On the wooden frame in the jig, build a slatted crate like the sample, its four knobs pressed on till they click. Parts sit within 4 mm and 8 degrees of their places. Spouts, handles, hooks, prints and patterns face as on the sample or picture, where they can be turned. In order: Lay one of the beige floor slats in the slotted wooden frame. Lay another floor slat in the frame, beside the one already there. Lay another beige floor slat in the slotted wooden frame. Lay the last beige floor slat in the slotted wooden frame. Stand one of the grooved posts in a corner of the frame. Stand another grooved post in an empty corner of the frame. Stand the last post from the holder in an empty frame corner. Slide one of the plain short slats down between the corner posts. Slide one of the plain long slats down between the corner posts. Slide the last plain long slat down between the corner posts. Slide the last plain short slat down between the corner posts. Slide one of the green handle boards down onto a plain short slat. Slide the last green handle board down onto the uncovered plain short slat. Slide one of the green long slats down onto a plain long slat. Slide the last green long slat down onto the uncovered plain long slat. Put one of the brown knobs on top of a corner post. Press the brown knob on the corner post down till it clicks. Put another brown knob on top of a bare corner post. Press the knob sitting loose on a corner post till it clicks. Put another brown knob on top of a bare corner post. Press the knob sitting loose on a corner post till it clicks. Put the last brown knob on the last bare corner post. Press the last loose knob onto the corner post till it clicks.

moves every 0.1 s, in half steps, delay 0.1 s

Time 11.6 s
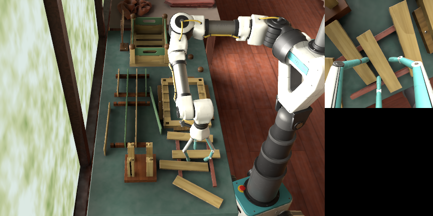C545 R551828505500600500584500555070t500459700i536521699m464521699e530710579

Ri495497500
Ri496498500
Ri496498500
Ri496498500
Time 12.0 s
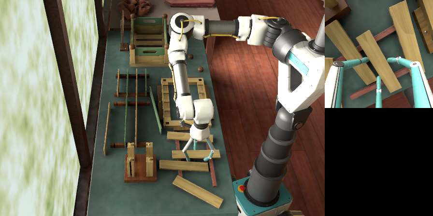C545 R551828505500600500584500555067t500459700i531518699m464521699e530710579

Ri496498501
hold
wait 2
R502488499
R502476501
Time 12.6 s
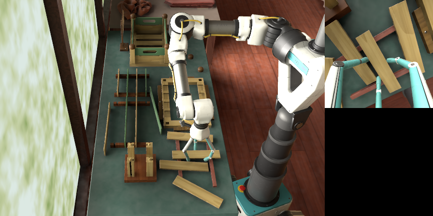C545 R551828506500600500584500555066t500458700i530517701m463521699e530710579

R501462511e502474521
R500456529
R498456564
R494460598
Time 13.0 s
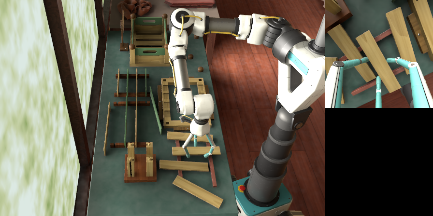C545 R550821510500600500584500555066t500458700i529517701m463520699e530706585

R491468629
R489476643
R488486651e559512678
R488490651e575518677
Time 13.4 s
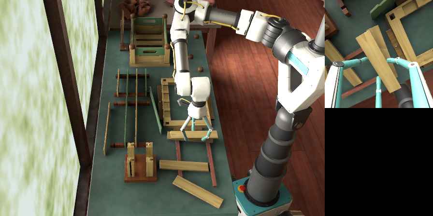C545 R548817532500600500584500555066t500458700i529517701m463520699e537703610

R488496651e592536680
R488496651
R488500651
R488500651
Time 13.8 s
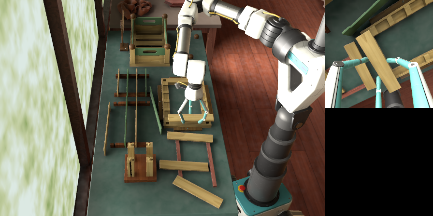C545 R546817555500600500584500555066t500458700i529517701m463520699e548707633

R488502651
R488504651
R486506650
R486508650
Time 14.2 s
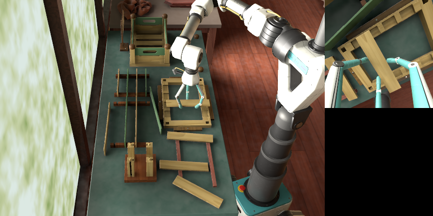C545 R543818584500600500584500555066t500458700i530517701m463520699e578714659

R488510645
R490514637500500500500
R492518617
R492520596
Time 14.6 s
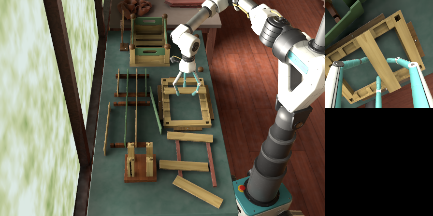C545 R541820607500600499584500555066t500458700i530517701m463520699e598718668

R495520565
R497520539
R501514519
hold
